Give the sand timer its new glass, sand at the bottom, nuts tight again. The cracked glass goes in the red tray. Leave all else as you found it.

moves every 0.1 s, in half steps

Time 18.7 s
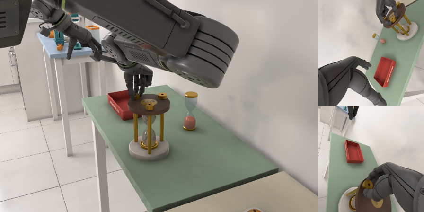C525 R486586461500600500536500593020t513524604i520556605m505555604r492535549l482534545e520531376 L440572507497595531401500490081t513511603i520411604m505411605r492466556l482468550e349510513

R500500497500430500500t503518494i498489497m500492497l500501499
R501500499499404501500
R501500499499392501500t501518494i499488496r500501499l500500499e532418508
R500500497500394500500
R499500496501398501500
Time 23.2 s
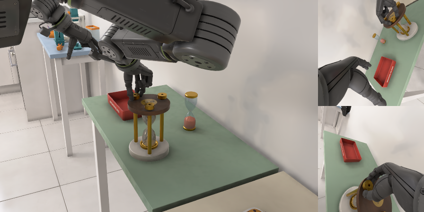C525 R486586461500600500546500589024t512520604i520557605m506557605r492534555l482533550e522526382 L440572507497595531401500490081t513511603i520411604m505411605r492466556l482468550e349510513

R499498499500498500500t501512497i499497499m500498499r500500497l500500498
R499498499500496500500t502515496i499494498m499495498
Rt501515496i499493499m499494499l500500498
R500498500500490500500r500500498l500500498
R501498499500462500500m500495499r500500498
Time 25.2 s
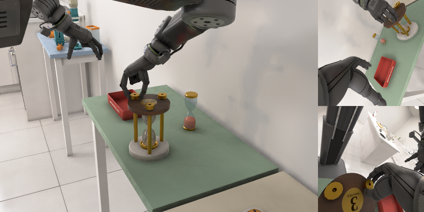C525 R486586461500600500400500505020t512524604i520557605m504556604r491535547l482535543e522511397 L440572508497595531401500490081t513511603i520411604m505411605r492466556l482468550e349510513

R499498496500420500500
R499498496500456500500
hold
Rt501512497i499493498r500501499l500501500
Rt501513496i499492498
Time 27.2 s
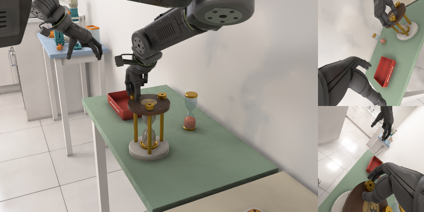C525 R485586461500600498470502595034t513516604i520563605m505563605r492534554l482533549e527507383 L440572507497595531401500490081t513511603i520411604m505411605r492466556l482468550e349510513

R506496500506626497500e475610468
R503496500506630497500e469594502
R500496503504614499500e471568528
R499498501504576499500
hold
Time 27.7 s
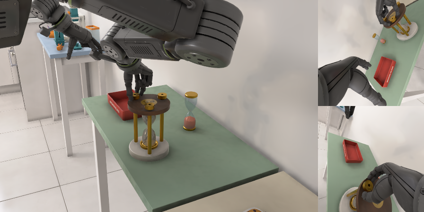C525 R486586461499600500544500590034t513516604i520563605m505563605r492534555l482533549e522525381 L440572508497595531401500490081t513511603i520411604m505411605r492466556l482468550e349510513

hold
hold
hold
Rt500501500i500499500m500498500l500499501
R497500497500498500500t500506500i500493500m500493500
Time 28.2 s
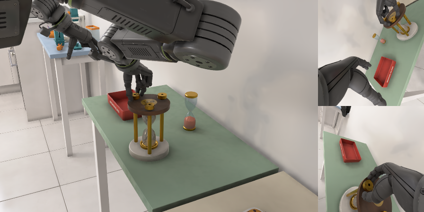C525 R486586461500600500546500589033t513517604i520562605m505562605r492534555l482533550e522526382 L440572507497595531401500490081t513511603i520411604m505411605r492466556l482468550e349510513

R497500497500496500500i500494500m500494500
Rt500505499i500498499m500498499l501500499
R499498496500496500500t500500501i500499500m500498500l501500500
Rt500498500i500496500m500496500
R500498497500496500500i500497500
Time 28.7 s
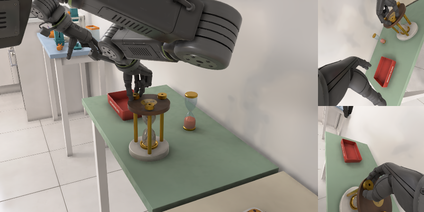C525 R485586461500600500544500590024t513520604i520557605m505556605r492534555l482533550e522525381 L440572507497595531401500490081t513511603i520411604m505411605r492466556l482468550e349510513

R499500499500492500500t500503500i499500500m500499500
R500500497499462499500t501510498i499497499m500497498r500500499l500500499
R500498497499428499500t501515496i499494498m500494497r500500497l500500498e523450481
R503498497500400500500t501516496i499493498m500493497
R503496497499390501500i499493498m500492497l501500498
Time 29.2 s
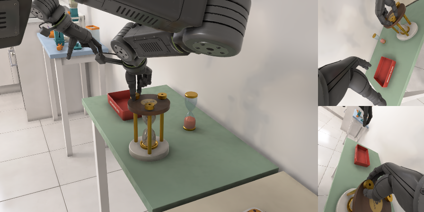C525 R486586461501600499505501600020t513524604i520556605m505556605r492534553l482533548e525519379 L440572507497595531401500490081t513511603i520411604m505411605r492466556l482468550e349510513

R504496499500398503500r500500498l501501498e521406522
R501498499501412501500t500513496i499492498r500500498
R500498497501426501500r500500498l500500498
R500498497501434501500e497414561
R500498497500436500500r500500498l500500498e495460541
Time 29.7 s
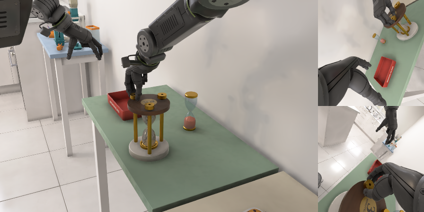C525 R486586461500600499448501585020t513524604i520556605m505556605r492534550l482533545e527501387 L440572508497595531401500490081t513511603i520411604m505411605r492466556l482468550e349510513

R500498497501432499500
R499496496501414499500
R497496497501396501500m500493498r500501498l500501499
R499496496500378503500e478562543
R499498496498368504500
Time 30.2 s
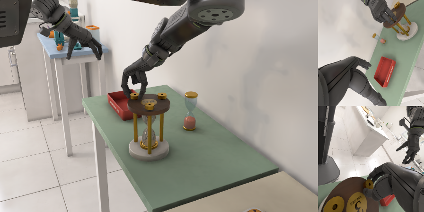C525 R486586461501600500406501534020t513524604i520557605m505556605r492534548l482534543e525508390 L440572507497595531401500490081t513511603i520411604m505411605r492466556l482468550e349510513

R497498497498368504500e461522587
R497498497500380503500
R499498496500418503500t499513496m500492497r499501499l500501499
R499498496500456500500
hold
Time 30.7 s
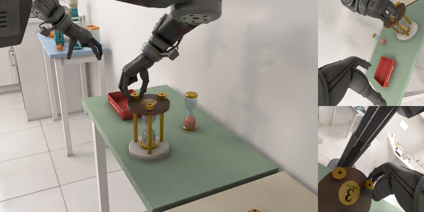C525 R486586461499600500404499471020t513523604i520556605m505556605r491535547l482535543e519511404 L440572508497595531401500490081t513511603i520411604m505411605r492466556l482468550e349510513

hold
hold
hold
Rt501512497i499494499m500494498r500501500
R500498497500508500500t500505499i500498499m500497499e501494501
R499498499500534500500t500499500i500501500m500501500r500499500e512492480
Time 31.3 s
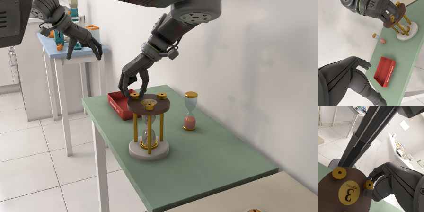C525 R486586461500600500404500472021t512523604i520556605m505556605r491536547l482535543e519511405 L440572508497595531401500490081t513511603i520411604m505411605r492466556l482468550e349510512

R500498497500566500500i500501500r500499500
R500498497500598500500t500499500i500502500m500502500
R499498496500616500500t500498500i500502500m500502500e536480419
R499496496503624500500t500496500i500504500m500505500
R497496494503624500500t501495500i500504500m500505500r500499503l500499501e525438451
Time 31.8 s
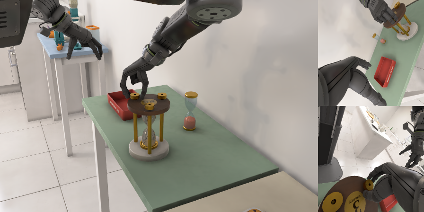C525 R486586461502600499409502542029t512519604i520560605m505561605r491535547l482535543e525508393 L440572507497595531401500490081t513511603i520411604m505411605r492466556l482468550e349510513

R499496496503610500500l500498504e515436478
R499498499503594503500r500499506l500499503e509440492
R499498499501578504500i500501500l501499505e505482487
R496498498501570504500
R497498497501574501500r500500502l501499503
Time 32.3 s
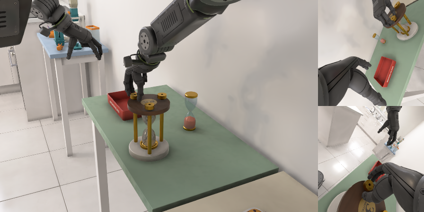C525 R485586461500600499451501587034t513516604i520563605m505563605r492533554l482533549e527500388 L440572508497595531401500490081t513511603i520411604m505411605r492466556l482468550e349510513

R501498499503582500500
R504496499504598499500r500500501l500500501
R503496500503612497500r500500501e480600470
R500498500503616497500
R499498501504610499500e472566526
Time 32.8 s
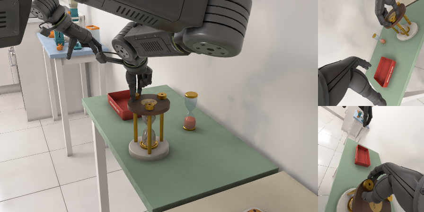C525 R485586461500600499520501598035t513516604i520563605m505563605r492533555l482533550e525519379 L440572507497595531401500490081t513511603i520411604m505411605r492466556l482468550e349510513

R499498501504578499500
R500498500501544499500
R500500497
hold
hold
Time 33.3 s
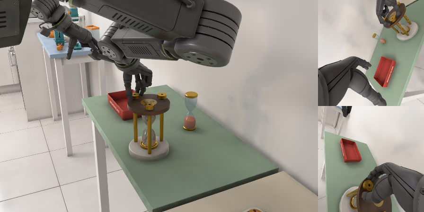C525 R486586461500600500545500589035t513516604i520563605m505563605r492533555l482533550e522525382 L440572507497595531401500490081t513511603i520411604m505411605r492466556l482468550e349510513

hold
Rt500504500i500496500m500495500
R497498497500498500500t500510500i500490500m500490500
Rt500503500i500499500m500499500
R500498497500496500500t501508498i499497499m500497498r500501498l500500499
R500500497t501513496i499495498m500495497r500500497l501500498
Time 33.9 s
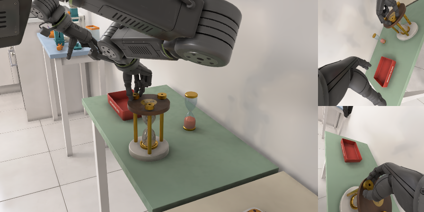C525 R485586461500600500544500590024t513522604i520558605m505558605r492534555l482533550e522524382 L440572507497595531401500490081t513511603i520411604m505411605r492466556l482468550e349510513

R500500497500496500500t501515496i499493499m500493498
Rr500500498l501500498
R501498499500492500500i499494499r500500498l500500498
R501498499500462500500t501514496i499493498m499494498r500500498l500500498
R501498499500426500500r500500498l500500498e522450479
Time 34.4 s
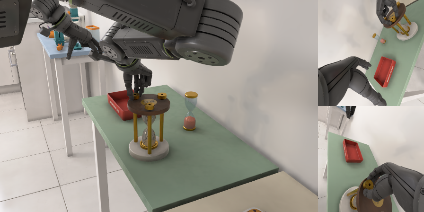C525 R485586461500600499538500593021t513523604i519556605m505556604r492533551l482533546e523523381 L440572507497595531401500490081t513511603i520411604m505411605r492466556l482468550e349510513

R501498499500400500500r500500498
R503498497500390500500r500500498l500501498
R503498497501398501500e519404526
R501498499501412501500
R499498499501426501500t500513496r500501499l500501499
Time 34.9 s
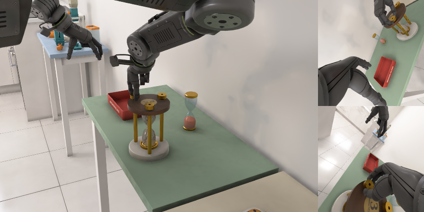C525 R486586461500600499469501595020t513524604i519557605m504556604r492533549l482534544e527507383 L440572507497595531401500490081t513511603i520411604m505411605r492466556l482468550e349510513

R500498497500436500500t500511497i500494499m501496499e493414568
R500498497500440500500t500509498i500495499m501497499r500501499e493454542
R500498497500440500500r500501499l500501499
R497498497500424500500m500496499
R496496496500402503500t499511497i499493499m500495499r500501499
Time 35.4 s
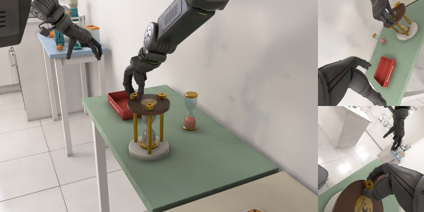C525 R486586461502600499430502572021t513523604i520557605m505557604r492535547l482535543e527500390 L440572508497595531401500490081t513511603i520411604m505411605r492466556l482468550e349510513

R496496496500382503500t500513496i499493498m500494498r499501500e481570532
R497498497501368504500i499492498
R496498498500368503500m500493498e463530583
R497500497500376503500e458512589
R497498497501408501500
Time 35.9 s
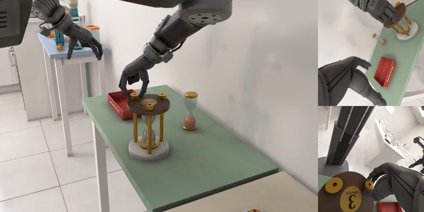C525 R486586461500600500400500493020t512524604i520557605m506556605r491536547l482535543e521510400 L440572508497595531401500490081t513511603i520411604m505411605r492466556l482468550e349510513

R499498496500448500500
hold
hold
Rt500510498i500496499m499497499
hold
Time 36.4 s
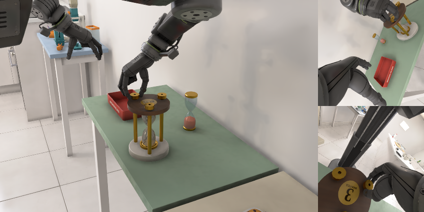C525 R485586461500600500404500470021t512523604i520556605m505556605r491536547l482535543e519510406 L440572508497595531401500490081t513511603i520411604m505411605r492466556l482468550e349510513

Rt500506498i500497499m500498499
Rt500501500i500499500m501499500
R499500496500514500500t500499500i500501500m501501500
R499498496500544500500t500499500i500502500m500501500
R499498496500580500500t500499500i500502500m500502500e528490446
R500498494501608499500t500498500i500503500m500503500
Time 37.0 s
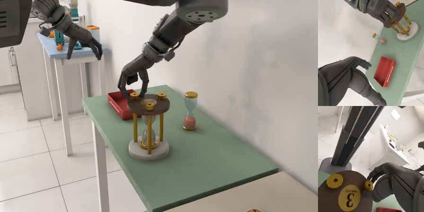C525 R485586461501600499400501497026t512520604i520559605m505558605r491536547l482535543e521510401 L440572508497595531401500490081t513511603i520411604m505411605r492466556l482468550e349510513

R500498494503622500500t501496500i500504500m500505500r500500501l500499502e536470422
R500496494503628500500r501497503l500499503
R500498497501622501500m500503500r500498505l501498505
R500496500501604501500i500501500r500499503l500499503e510428490
R499498501503584503500t500499500r500500502l500500502e503442506 Le501500501
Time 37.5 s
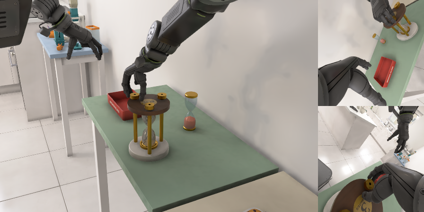C525 R486586461502600499431502572034t513516604i520563605m506563605r491534552l481533547e526500390 L440572507497595531401500490081t513511603i520411604m505411605r492466556l482468550e349510513

R496496498503570503500r500500502l500500501
R494496497503568503500l501500501
R499496496501574501500r500500502l501500501
R504496499503586500500r500500502l500500501
R506496500503604497500l500500501
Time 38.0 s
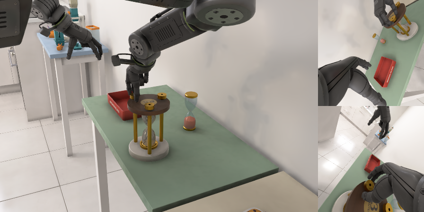C525 R485586460499600498476501597034t513516604i520563605m506563605r492533555l482533549e527507382 L440572507497595531401500490081t513511603i520411604m505411605r492466556l482468550e349510513

R503498500503616497500e476602478
R501498501504620499500e471584511
R499498501504602499500l500500501
R497500500504568499500e482534528
hold
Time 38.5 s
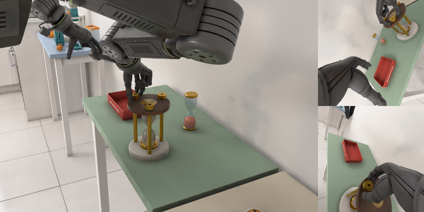C525 R485586461500600500544500590034t513516604i520563605m506563605r492533555l482533550e523523382 L440572508497595531401500490081t513511603i520411604m505411605r492466556l482468550e349510513

Rl501499500
R500500497
hold
Rt500501500i500499500m500499500
Rt500507500i500494500m500493500
R499500499499498501500t500506500m500494500
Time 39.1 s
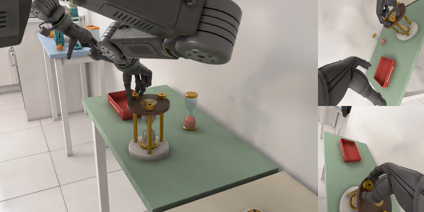C525 R485586461500600500546500589031t513518604i520561605m506561605r492533555l482532550e522524383 L440572507497595531401500490081t513511603i520411604m505411605r492466556l482468550e349510513

Rt500506499i500498500m500498500
R500498497500496500500t500501500i500498500m500498500
R500498497t500498500i500496500m500495500
R500498497500496500500
Rt500501500i499500500m500499500
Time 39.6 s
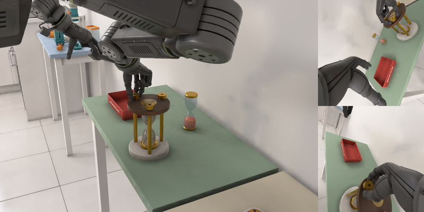C525 R485586461500600500544500590023t513520604i520556605m506555606r492533555l482532550e523523383 L440572507497595531401500490081t513511603i520411604m505411605r492466556l482468550e349510513

R499500496500494500500t501508498i499498499m500498498
R499498496500470500500t501514497i499495499m499495498r500500498l500500498
R500498497500438500500t501516496i499492498m499493497
R501496499500412500500t500510498i500494498m500494498r500500497l501500498e523442481
R501498499500396500500l501500498
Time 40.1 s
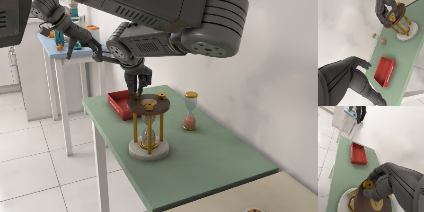C525 R485586461500600499518501598020t513523604i520556605m505555605r492533553l482533548e525519380 L440572507497595531401500490081t513511603i520411604m505411605r492466556l482468550e349510513

R503498497500400500500t500512497i499493498m500493498r500500498e521410516
R503498497501412501500t500514496r500500498l500500498
R500498497501428501500i499492498m500492497r500500498l500500498
R500498497501442501500r500500498
R499498496500448500500r500501498l500501498e490420565
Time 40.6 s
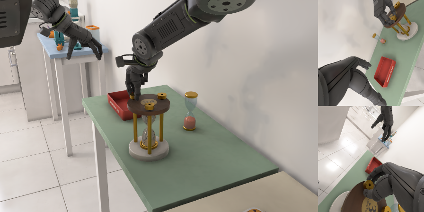C525 R485586461500600500458500591020t512523604i520555605m505555605r492533550l482533545e527501386 L440572507497595531401500490081t513511603i520411604m505411605r492466556l482468550e349510513

R499498496500450500500t501509498i499494499m500494498e492452544
R499498496500448497500
R497498494501444499500t501511497r500501499l500501499
R497498494500426500500t500513496i498492497m500493497
R497498494500406503500t500514496m500492497
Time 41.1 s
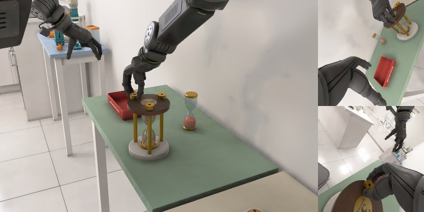C525 R485586461502600500427501568020t513523604i520555605m505555605r492534548l482534543e527500390 L440572508497595531401500490081t513511603i520411604m505411605r492466556l482468550e349510513

R499498496500386503500r500501499l500501499e481564532
R499498496500376503500i499492498
R497498497500376503500e464526578
R499498499500386503500e460514588
R500498497501416501500
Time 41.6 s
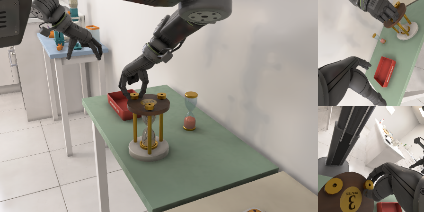C525 R485586461500600500400500493020t512523604i520555605m505555605r492535547l482535542e521510400 L440572508497595531401500490081t513511603i520411604m505411605r492466556l482468550e349510513

R500498497500452500500
hold
Rt500510497i499494498m500495498r499501500
Rt500509498
Ri499495499
Rt500506499i500497499m500497499
R500498497500502500500t500501500i500499500m500499500
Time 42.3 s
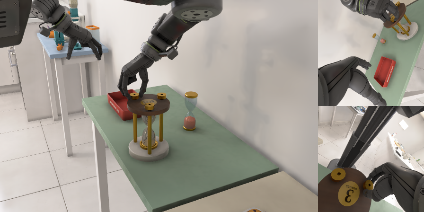C525 R485586461500600500404500472021t512522604i520556605m506556605r491536547l482535542e519510405 L440572507497595531401500490081t513511603i520411604m505411605r492466556l482468550e349510513

R499498496500514500500t500499500i500501500m500501500
R499498496500546500500t500499500i500501500m500501500e516496471
R499498496501578499500t500498500i500502500m500502500
R499498496501606499500t500498500i500503500m500503500e536480425
R500496494503620500500t500495500i500505500m500506500r500500501l500499502
